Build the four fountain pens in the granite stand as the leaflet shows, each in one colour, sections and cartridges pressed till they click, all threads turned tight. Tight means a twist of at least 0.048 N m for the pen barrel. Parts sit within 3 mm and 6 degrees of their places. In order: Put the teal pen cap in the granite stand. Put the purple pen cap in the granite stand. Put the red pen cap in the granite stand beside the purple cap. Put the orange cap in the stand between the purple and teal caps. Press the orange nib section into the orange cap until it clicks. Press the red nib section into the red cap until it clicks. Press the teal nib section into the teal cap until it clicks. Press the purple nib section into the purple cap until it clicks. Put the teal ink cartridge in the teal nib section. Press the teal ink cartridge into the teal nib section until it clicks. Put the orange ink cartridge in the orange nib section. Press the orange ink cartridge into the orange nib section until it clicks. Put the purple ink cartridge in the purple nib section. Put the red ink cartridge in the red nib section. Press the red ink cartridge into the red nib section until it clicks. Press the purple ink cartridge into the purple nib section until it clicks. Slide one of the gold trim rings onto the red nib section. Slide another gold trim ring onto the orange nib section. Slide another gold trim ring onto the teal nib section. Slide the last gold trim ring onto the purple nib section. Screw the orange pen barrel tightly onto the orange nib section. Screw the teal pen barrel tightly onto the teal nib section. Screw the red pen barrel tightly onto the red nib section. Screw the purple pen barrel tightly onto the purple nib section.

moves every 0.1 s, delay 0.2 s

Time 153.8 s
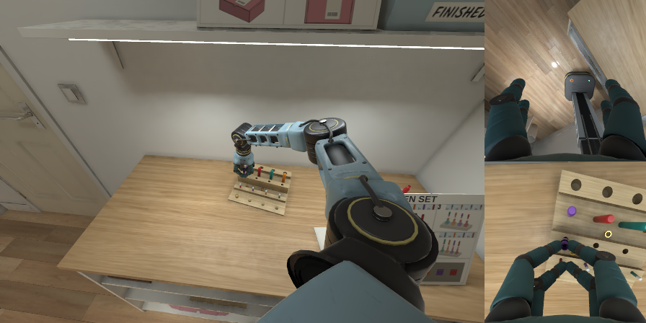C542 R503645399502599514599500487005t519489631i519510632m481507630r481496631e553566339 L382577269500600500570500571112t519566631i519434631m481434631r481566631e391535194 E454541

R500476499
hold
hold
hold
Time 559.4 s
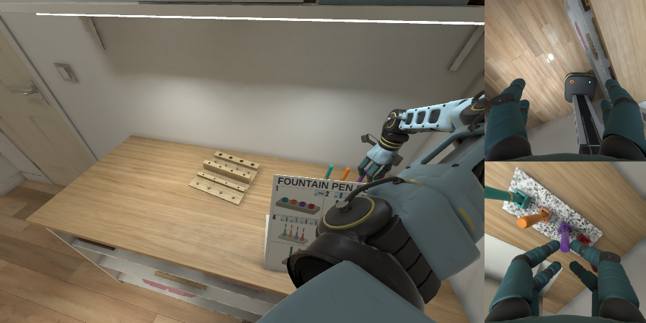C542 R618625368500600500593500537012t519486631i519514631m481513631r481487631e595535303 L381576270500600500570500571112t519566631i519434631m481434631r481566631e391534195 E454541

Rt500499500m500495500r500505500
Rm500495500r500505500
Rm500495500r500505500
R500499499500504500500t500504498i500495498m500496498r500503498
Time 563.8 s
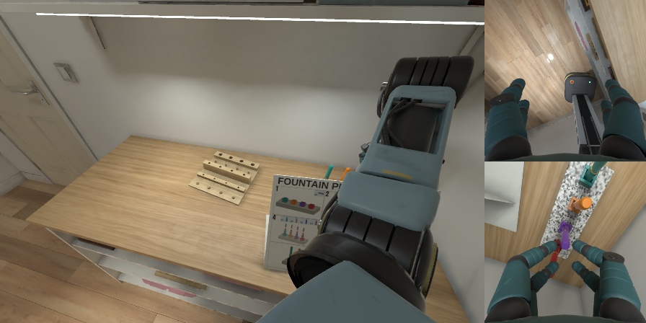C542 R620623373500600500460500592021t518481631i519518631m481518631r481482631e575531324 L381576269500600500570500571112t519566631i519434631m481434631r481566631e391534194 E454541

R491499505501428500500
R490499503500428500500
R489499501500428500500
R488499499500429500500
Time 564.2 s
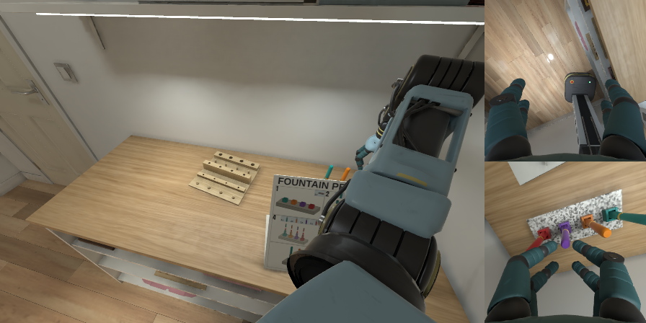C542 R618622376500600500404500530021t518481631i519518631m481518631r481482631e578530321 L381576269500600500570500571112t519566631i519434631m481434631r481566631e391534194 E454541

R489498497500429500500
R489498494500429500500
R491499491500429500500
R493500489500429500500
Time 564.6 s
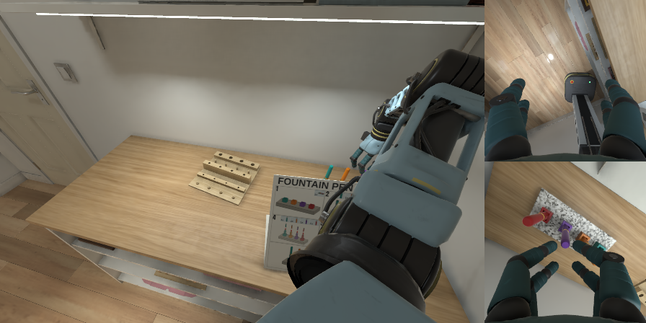C542 R614622376500600500415500447021t518481631i519518631m481518631r481482631e581529317 L381576269500600500570500571112t519566631i519434631m481434631r481566631e391534194 E454541

R495499489500429500500
R497499488500428500500
R499499487500428500500
R502499487500428500500
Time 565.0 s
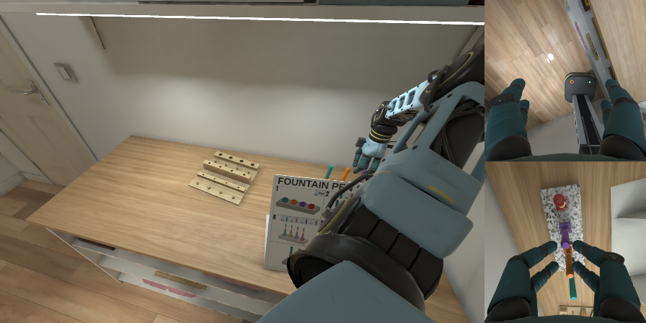C542 R612622372501600500496500400021t518481631i519518631m481518631r481482631e585527312 L381576269500600500570500571112t519566631i519434631m481434631r481566631e391534195 E454541

R504500488500429500500
R506501489500429500500
R508503491500429500500
R510504493500429500500
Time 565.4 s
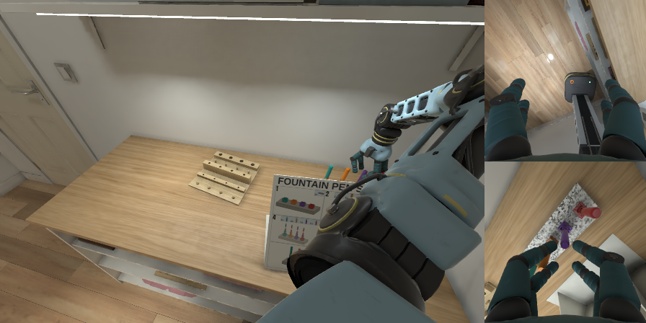C542 R613622369501600500565500424021t518481631i519518631m481518631r481482631e590528307 L381576269500600500570500571112t519566631i519434631m481434631r481566631e391534195 E454541

R511505495500428500500
R510505497500432500500
R508504498500452500500
hold
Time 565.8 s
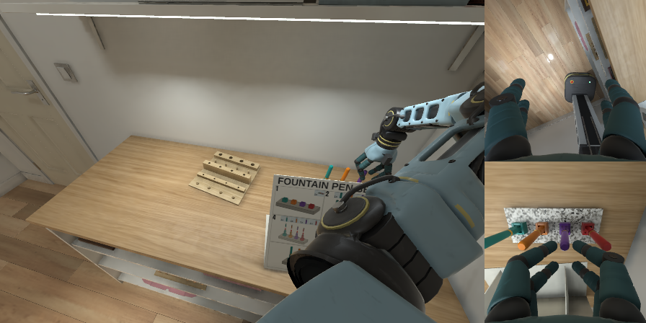C542 R616624367500600500600500499021t518481631i519518631m481518631r481482631e594532303 L381576270500600500570500571112t519566631i519434631m481434631r481566631e391534195 E454541

R501500499500492500500
hold
hold
Rt501504500i500495500m500495500r500505500
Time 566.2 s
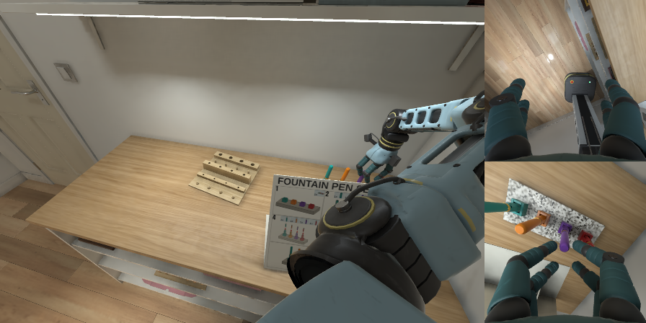C542 R617625367500600500598500520021t518481631i519518631m481518631r481482631e595534303 L381576270500600500570500571112t519566631i519434631m481434631r481566631e391534195 E454541

R500501499
Rt500504500m500495500r500505500
Rt500504500i500495500m500495500r500505500
Rt500504500i500495500m500495500r500505500
Rt500499500i500501500m500495500r500505500
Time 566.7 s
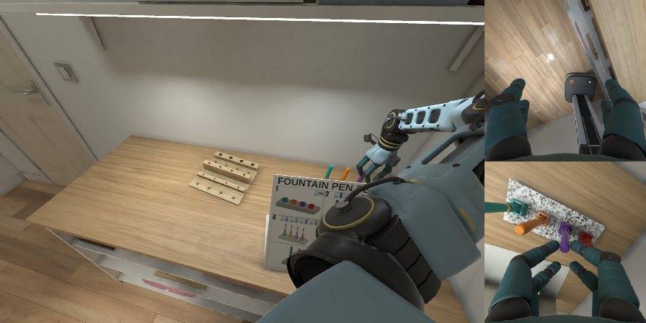C542 R617625367500600500598500520013t519485631i519514631m481513631r481487631e595534303 L381576270500600500570500571112t519566631i519434631m481434631r481566631e391534195 E454541

Rt500499500i500501500m500495500r500505500
Rm500495500r500505500
Rt500501500i500498500m500497500r500503500
R499499498500503500500t500505499i500493498m500496498r500505498
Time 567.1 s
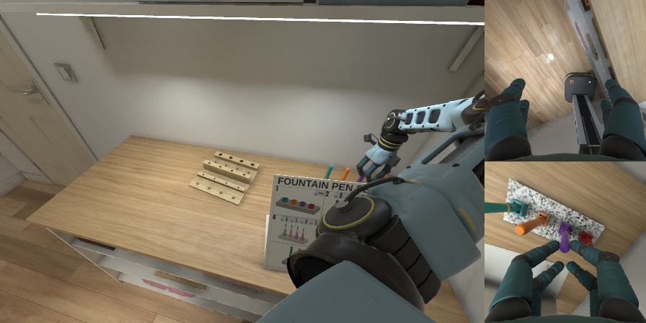C542 R617625367500600500598500520014t519485631i519515631m481508631r481492631e595534303 L381576270500600500570500571112t519566631i519434631m481434631r481566631e391534195 E454541

R496499498500521500500t500508497i500488495m500491495r500509495
R493500498500541500500t500510496i500485493m500488493r500512493
R491500500500555500500i500486494
R490500501500560500500m500489495
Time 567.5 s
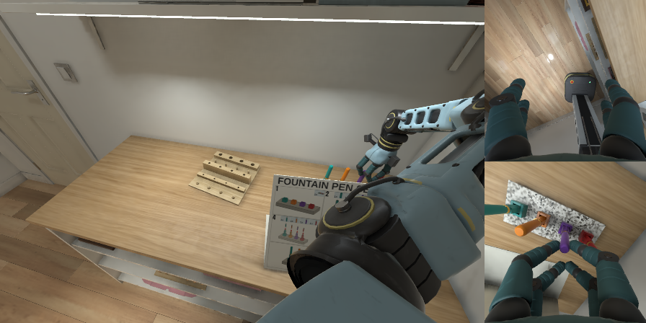C542 R616625367500600500600500507010t519487631i519513631m481506630r481494631e594533303 L381576270500600500570500571112t519566631i519434631m481434631r481566631e391534195 E454541

R491499503500562500500r500511495
R492499504500562500500
R493499506500562500500
R495500507500562500500
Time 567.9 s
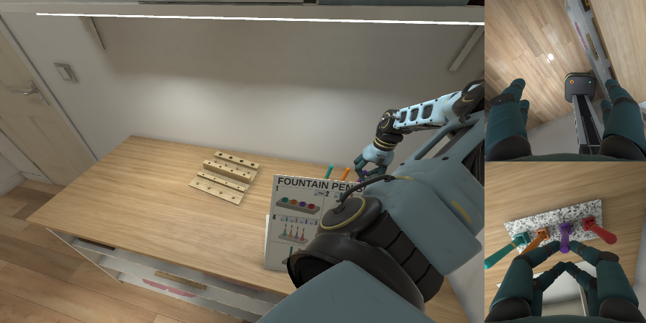C542 R613625368500600500580500440009t519487631i519512631m481506630r481494630e591530307 L381576270500600500570500571112t519566631i519434631m481434631r481566631e391534195 E454541

R496499508500562500500
R498499508500559500500
R499499505500542500500
hold
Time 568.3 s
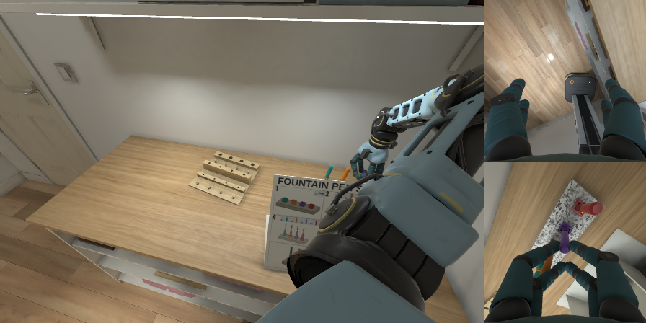C542 R611626371500600499518499402009t519487630i519512631m481506630r481494630e587529312 L381576270500600500570500571112t519566631i519434631m481434631r481566631e391534195 E454541

hold
hold
hold
R500500500501508500500t500511496i500482492m500485492r500515492
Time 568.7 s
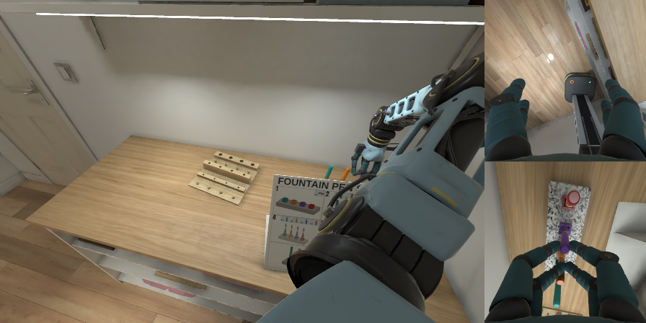C542 R611626372500600499491499400009t519487630i519512631m481506630r481494630e586529313 L381576269500600500570500571112t519566631i519434631m481434631r481566631e391534194 E454541

R500501502500516500500t500519491i500471483m500474483r500526483
R501501503500522500500t500526485i500462473m500465473r500535473
R501501503500524500500i500462473
R501501502500524500500m500466473r500535473
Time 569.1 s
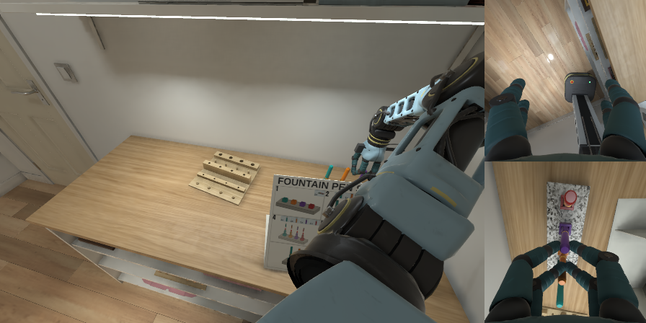C542 R611626373500600499479499402008t519488630i519512631m481505630r481495630e585530314 L381576270500600500570500571112t519566631i519434631m481434631r481566631e391534195 E454541

R501500502500524500500
R502500502500524500500
R503500502501525500500
R503500502501525500500
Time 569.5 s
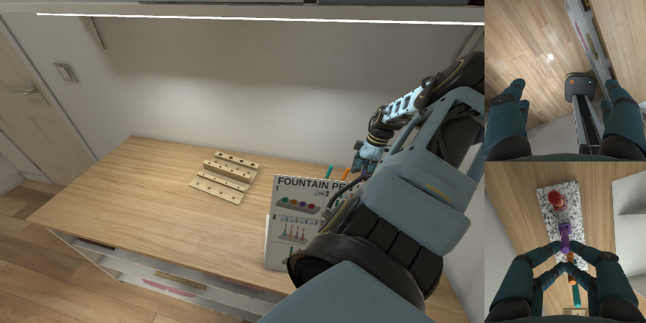C542 R612626374500600499452499412007t519489630i519512631m481505630r481495630e584530316 L381576270500600500570500571112t519566631i519434631m481434631r481566631e391534195 E454541

R503500502500524500500
R503500502500524500500
R503500502500523500500
R502500501500519500500
